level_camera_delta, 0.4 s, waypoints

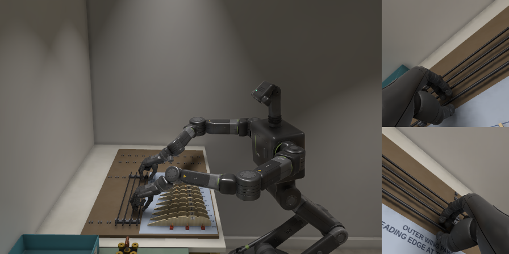R -201 782 1561, -24 97 0, -97 -24 -3, 14, tips 15 32 125, 23 62 125, 7 61 125, -10 40 66, -22 40 59. L -191 782 1273, -24 97 -1, 97 24 3, 14, tips 15 -32 125, 24 -61 126, 6 -61 126, -10 -40 66, -21 -39 59. Base. Camera 820, 1 31 95, 100 -4 0

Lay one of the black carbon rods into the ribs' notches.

R500500500500500500491t500506500i500496500m500495500r500500499l500500500 L500500500500500500490t500494500i500506500m500506500l501501499
